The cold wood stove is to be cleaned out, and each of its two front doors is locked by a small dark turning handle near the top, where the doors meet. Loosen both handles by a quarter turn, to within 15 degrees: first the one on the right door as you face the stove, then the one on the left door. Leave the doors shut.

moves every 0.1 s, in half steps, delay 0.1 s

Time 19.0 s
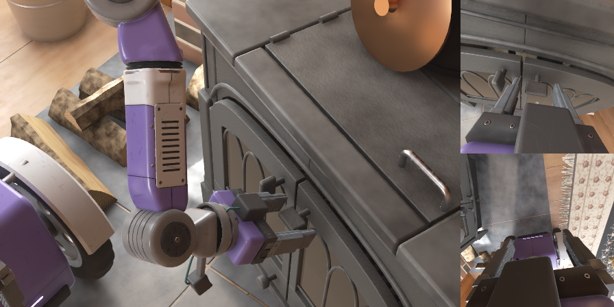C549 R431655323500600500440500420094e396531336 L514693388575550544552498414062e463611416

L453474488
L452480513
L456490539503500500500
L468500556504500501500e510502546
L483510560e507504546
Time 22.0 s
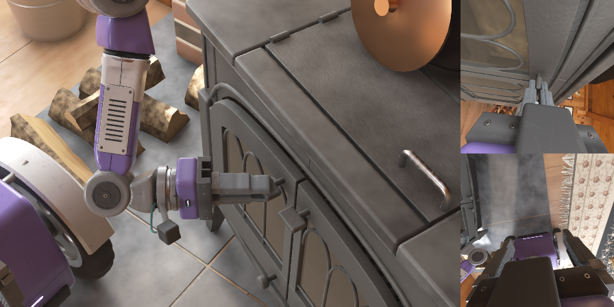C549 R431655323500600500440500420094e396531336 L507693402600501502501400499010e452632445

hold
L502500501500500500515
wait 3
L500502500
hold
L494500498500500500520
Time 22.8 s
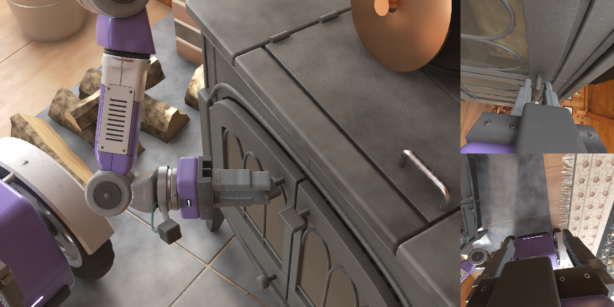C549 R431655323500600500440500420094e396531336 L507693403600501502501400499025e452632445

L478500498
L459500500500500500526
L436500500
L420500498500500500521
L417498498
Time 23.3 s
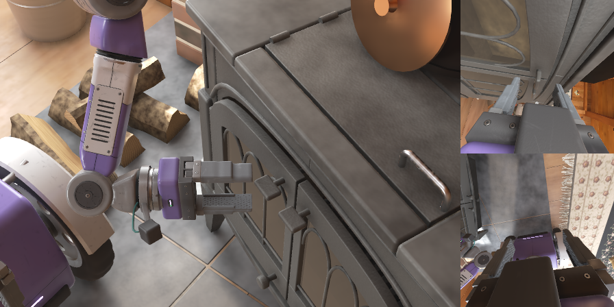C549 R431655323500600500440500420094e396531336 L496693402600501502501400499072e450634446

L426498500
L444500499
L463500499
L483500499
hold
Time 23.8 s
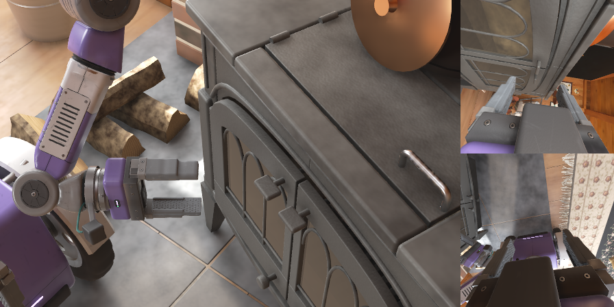C549 R431655323500600500440500420094e396531336 L480693402600501502501400499080e446638446

hold
hold
L500500500
hold
hold
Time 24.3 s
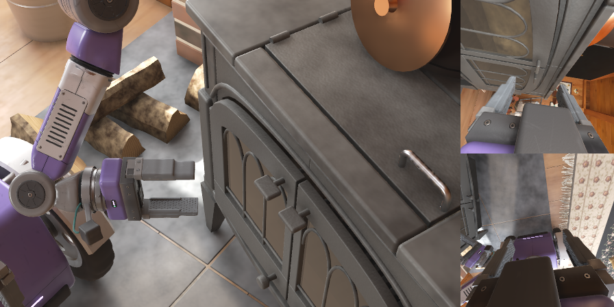C549 R431655323500600500440500420094e396531336 L480693402600501502501400499080e446638446

hold
hold
hold
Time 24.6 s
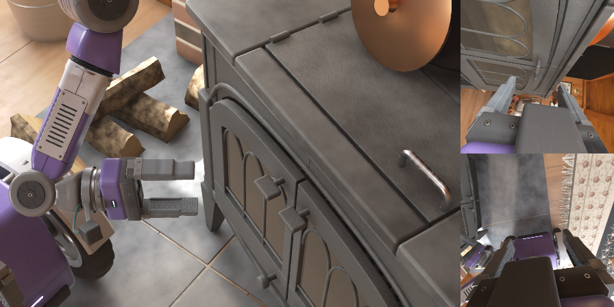C549 R431655323500600500440500420094e396531336 L480693402600501502501400499080e446638446

hold
hold
hold
hold
hold
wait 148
done
